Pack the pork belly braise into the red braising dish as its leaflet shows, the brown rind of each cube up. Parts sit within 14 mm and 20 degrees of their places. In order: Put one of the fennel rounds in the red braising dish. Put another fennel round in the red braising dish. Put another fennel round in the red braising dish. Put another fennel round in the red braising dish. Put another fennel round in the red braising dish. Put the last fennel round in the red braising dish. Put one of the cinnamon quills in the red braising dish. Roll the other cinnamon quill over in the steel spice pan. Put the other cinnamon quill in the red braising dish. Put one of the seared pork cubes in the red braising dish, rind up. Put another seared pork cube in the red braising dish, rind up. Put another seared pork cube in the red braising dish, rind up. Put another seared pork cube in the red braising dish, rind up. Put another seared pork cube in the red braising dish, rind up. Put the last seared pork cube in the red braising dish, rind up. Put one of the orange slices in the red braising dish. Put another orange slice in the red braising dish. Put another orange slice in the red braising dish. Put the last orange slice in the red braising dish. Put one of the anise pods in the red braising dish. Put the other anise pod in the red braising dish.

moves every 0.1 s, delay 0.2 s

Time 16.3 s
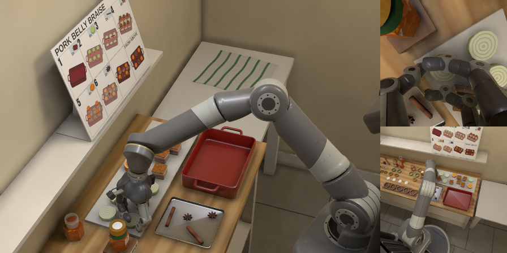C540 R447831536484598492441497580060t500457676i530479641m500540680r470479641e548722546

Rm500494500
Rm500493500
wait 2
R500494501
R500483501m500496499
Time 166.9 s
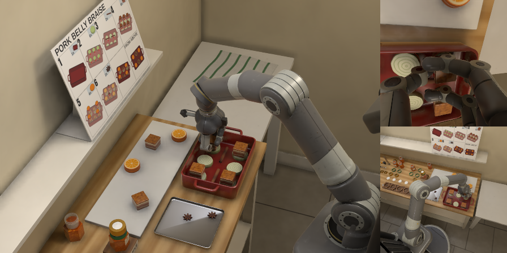C540 R512827622508597522533476591040t500469676i530479641m500533682r470479641e556711537

Rt500492500m500503500
Rt500497500m500502499
Rt500499500m500503499
Rm500504499
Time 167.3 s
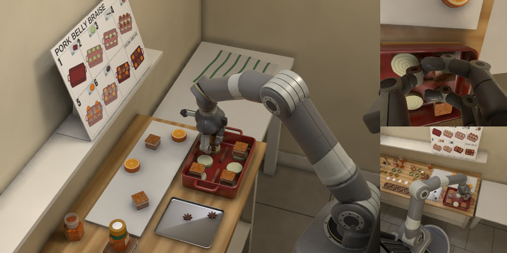C540 R512827622508597522533476591056t500459676i530479641m500539682r470479641e556711537

Rm500503499
Rm500501499
Rm500500499
Rm500499499
Rm500499499
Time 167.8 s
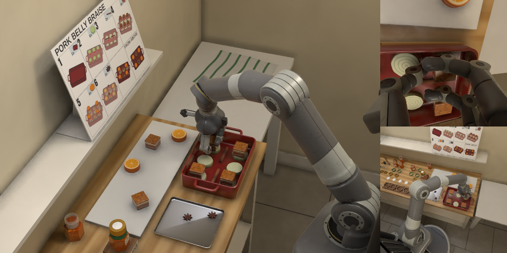C540 R512827622508597522533476591059t500459676i530479641m500542680r470479641e556711537

R500498500m500498499
R500490500m500498499
R499481500500500501500m500498499
R491472500499500503500
R480468500498501506500
R465478500498502510500
